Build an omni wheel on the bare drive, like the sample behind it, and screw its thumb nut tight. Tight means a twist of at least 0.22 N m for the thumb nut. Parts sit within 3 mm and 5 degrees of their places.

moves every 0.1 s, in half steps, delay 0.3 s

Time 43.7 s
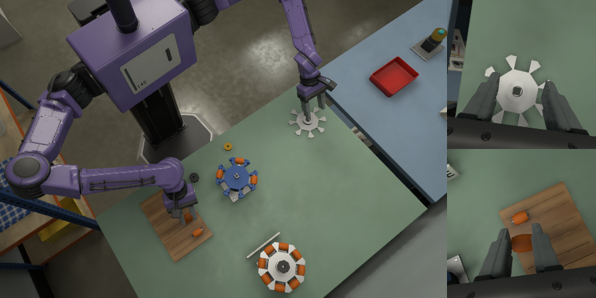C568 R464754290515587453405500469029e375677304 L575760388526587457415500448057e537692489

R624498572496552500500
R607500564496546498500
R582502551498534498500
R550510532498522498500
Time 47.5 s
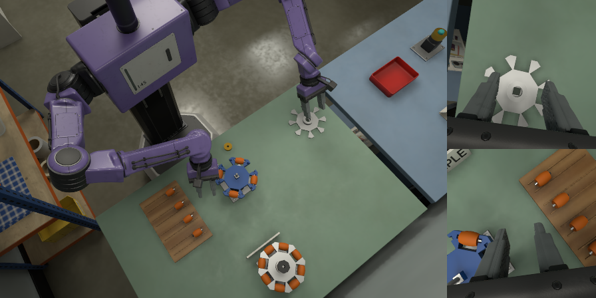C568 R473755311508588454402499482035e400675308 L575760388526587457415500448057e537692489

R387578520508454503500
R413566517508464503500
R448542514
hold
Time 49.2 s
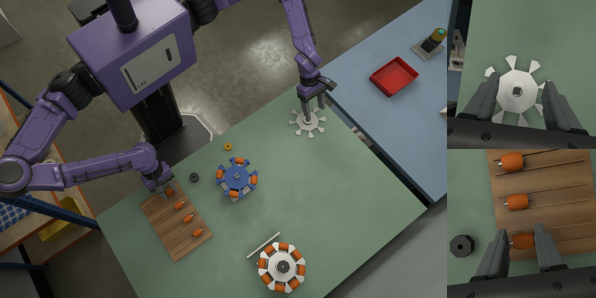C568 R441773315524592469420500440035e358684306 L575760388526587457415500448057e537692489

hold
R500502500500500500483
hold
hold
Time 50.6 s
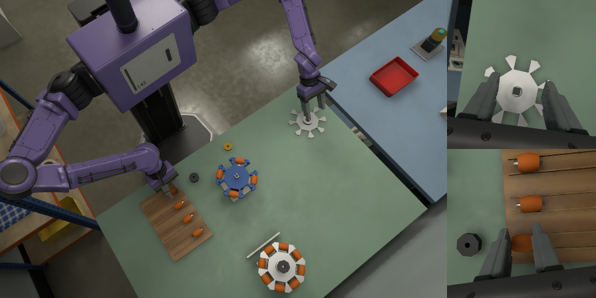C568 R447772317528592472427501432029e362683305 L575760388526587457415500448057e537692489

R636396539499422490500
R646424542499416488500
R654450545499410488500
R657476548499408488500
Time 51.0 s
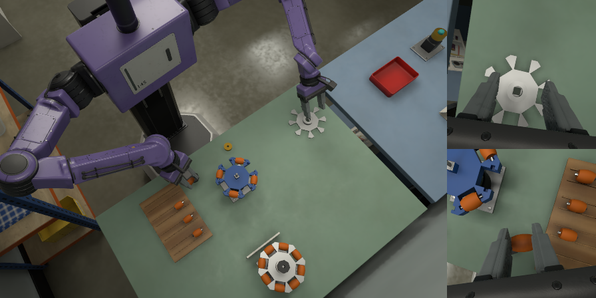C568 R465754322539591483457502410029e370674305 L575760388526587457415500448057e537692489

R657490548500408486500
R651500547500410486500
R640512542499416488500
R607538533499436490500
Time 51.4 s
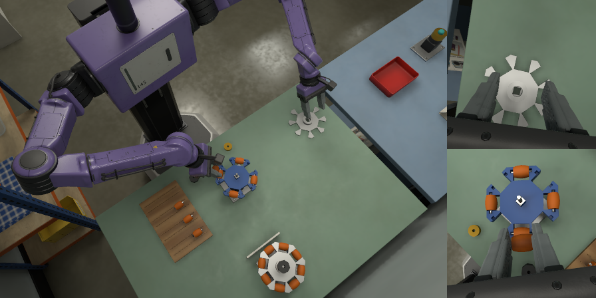C568 R489744329546589504503503400029e385672306 L575760388526587457415500448057e537692489

R570562523501458492500
R535572512501478494500
R514564504
R502544500 L498498500
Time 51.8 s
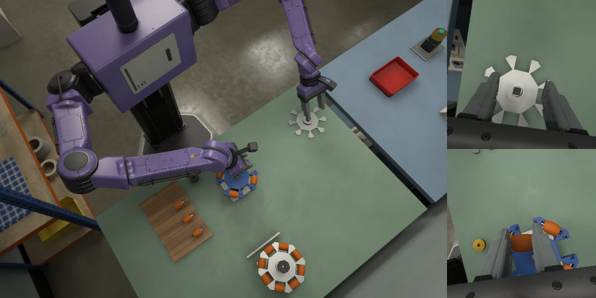C568 R511745336544586525548501412029e406681309 L575760388526587457415500448057e537692489

hold
hold
hold
hold
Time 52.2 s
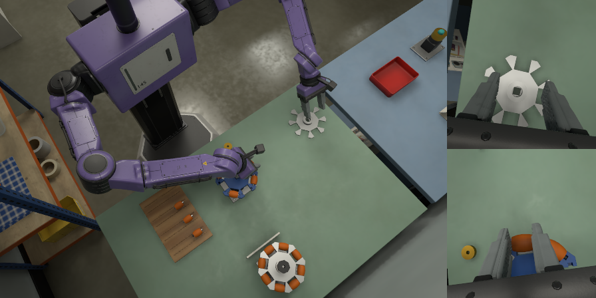C568 R516755337544585530556500417029e411689310 L575760388526587457415500448057e537692489

hold
R498502500500496500500
R498506500500492500500
R500510500500490500500
R500514500
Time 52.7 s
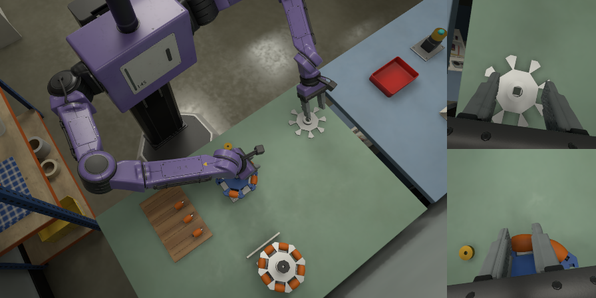C568 R516756337544585530556500417029e411689310 L575760388526587457415500448057e537692489

R500514500
R500514500
R500514500
R500514500
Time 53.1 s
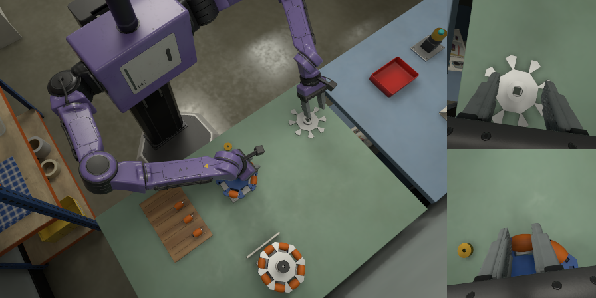C568 R516758337543585531559500420029e411691310 L575760388526587457415500448057e537692489

R500512500500500500510
R498508500500500500506
hold
hold
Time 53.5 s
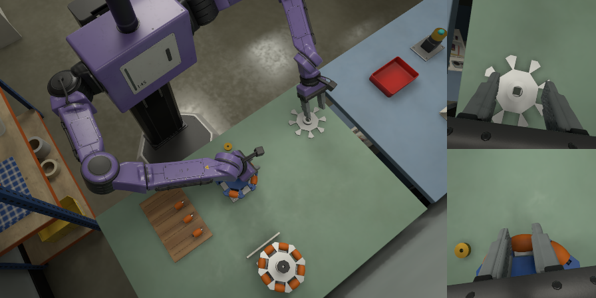C568 R516760337542585532560500420029e412692310 L575760388526587457415500448057e537692489

hold
hold
R500480500
R498458498500502500500
R488432484500514500500
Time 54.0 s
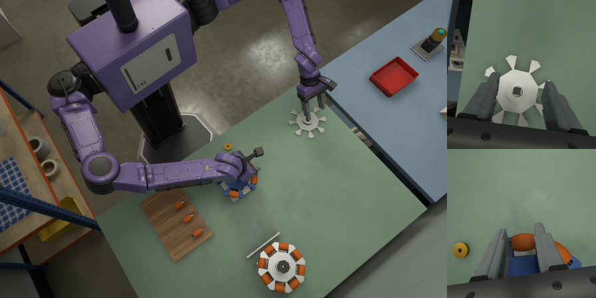C568 R516761337542585532560500420035e412693310 L575760388526587457415500448057e537692489

R470424464500530502500
R444438431500554502500
R422464402500576502500
R406484382502592502500
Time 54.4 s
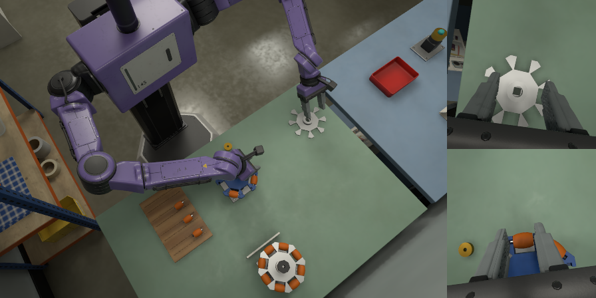C568 R515754336544585530557500418035e410690310 L575760388526587457415500448057e537692489

R397496372502598500500
R393506370502602500500
R391518370500602502500
R391544374500600502500
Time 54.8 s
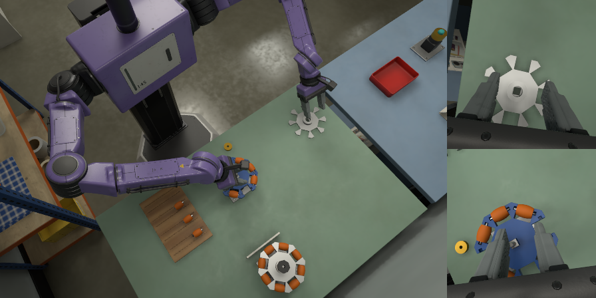C568 R503748320551586510519500402035e396681306 L575760388526587457415500448057e537692489

R392568378500598502500
R394590382500594502500
R399598387500590502500
R413590405500576504500
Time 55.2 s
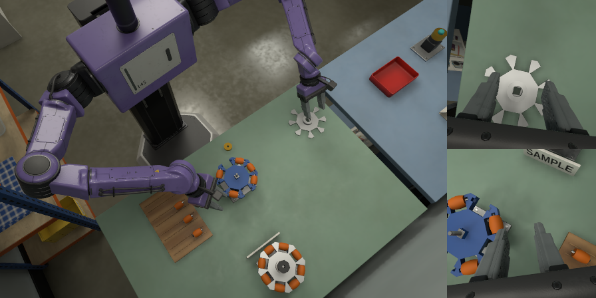C568 R486752300548586483465501406035e382676304 L575760388526586457415500448057e537692489

R431572425500560504500
R455546454498538502500
R477524477
hold
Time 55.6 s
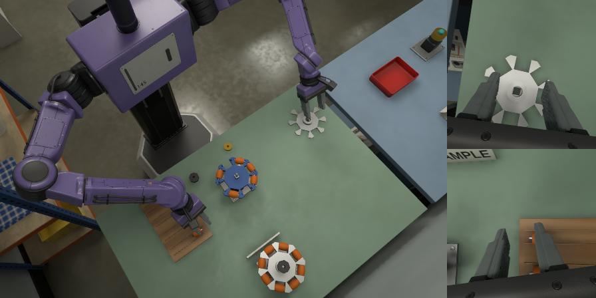C568 R471766283535586464426501433035e377680303 L575760388526587457415500448057e537692489

hold
hold
hold
R502502500
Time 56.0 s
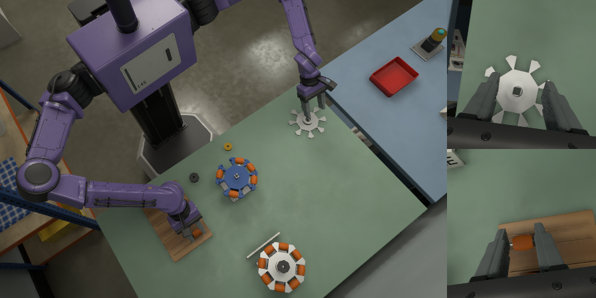C568 R467770279530586459418500442035e377683303 L575760388526587457415500448057e537692489

R504506502
R504516502
R502528502500502502500
R502532502
R500530502
R500520500
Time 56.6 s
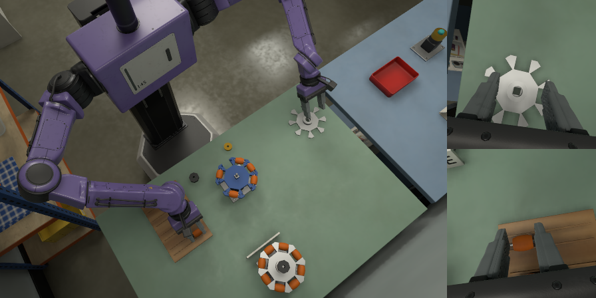C568 R467771279529586459418500442035e377683303 L575760388526587457415500448057e537692489

hold
hold
R500502500500500500483
hold
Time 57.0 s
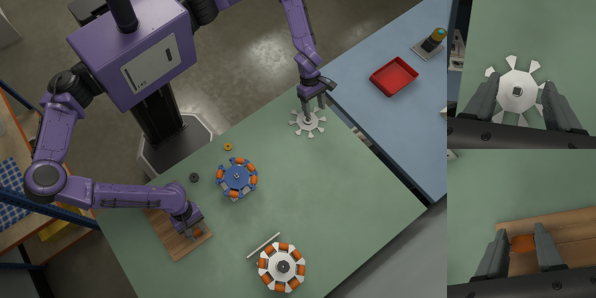C568 R467776279528586458418499443035e380685303 L575760388526587457415500448057e537692489

hold
hold
hold
hold
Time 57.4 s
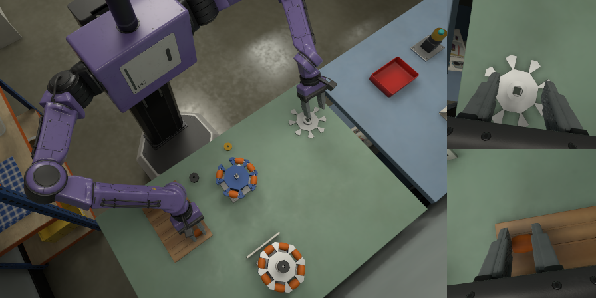C568 R467776279528586458418499443029e380685303 L575760388526587457415500448057e537692489

R507484511502486500500
R515462524502472500500
R531424544502450500500e467470504
R541392563500430500500
R549374577500416500500
R552372583500408500500
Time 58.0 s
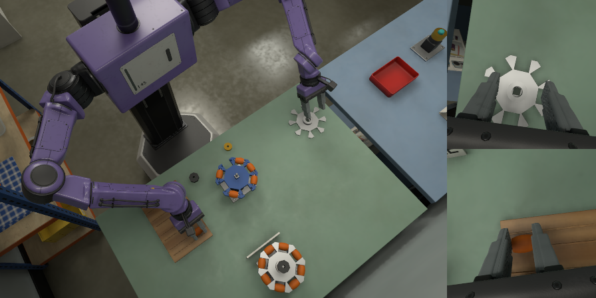C568 R469773281532587461423500436029e379684303 L575760388526587457415500448057e537692489

R554396587502404500500
R553424589502402498500
R553456591502402498500
R551476591502400498500
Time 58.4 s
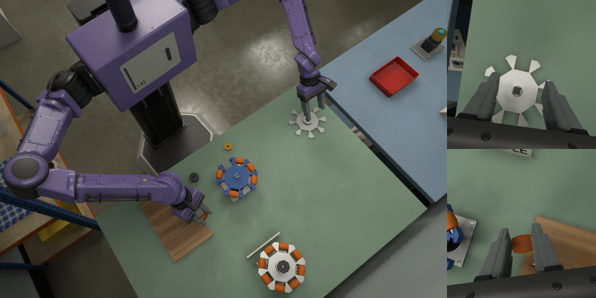C568 R476754293545587478458499409029e373677304 L575760388526587457415500448057e537691489

R549492591502402498500
R545502588502404498500
R537522575502418498500
R529540558502438498500
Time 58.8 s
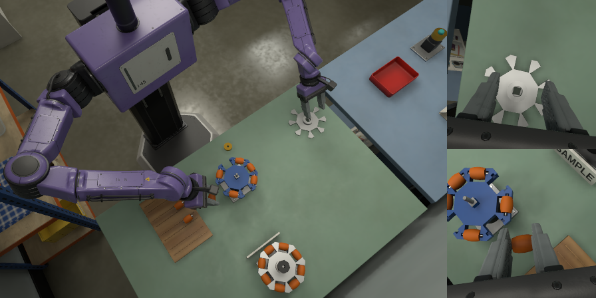C568 R484747307549587505511500401029e375676304 L575760388526587457415500448057e537691489

R516552536500462500500
R508548519
R501534506
R500518502
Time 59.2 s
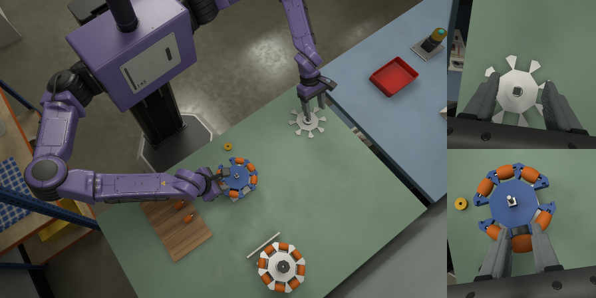C568 R490751318542587526551500414029e384680303 L575760388526587457415500448057e537691489

hold
hold
hold
hold
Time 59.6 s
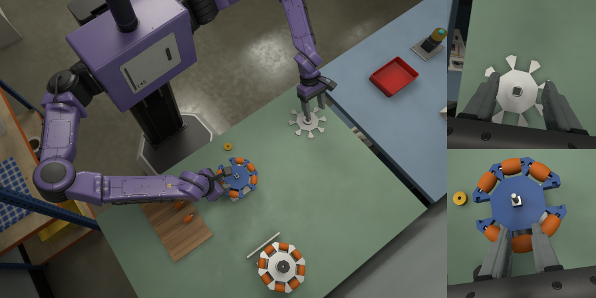C568 R490756320541587528556500417029e388684303 L575760388526587457415500448057e537691489

R500504500
R500508500
R500512502
R500514500500500498500
R500516500
R500516500
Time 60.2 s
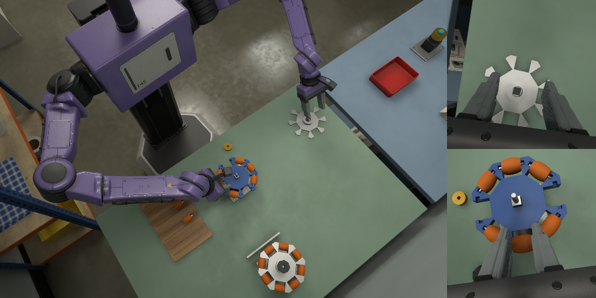C568 R490757320541587527556500417029e388684303 L575760388526587457415500448057e537691489

R500516500
R500514500500500500510
R500508500500500500506
R500504500
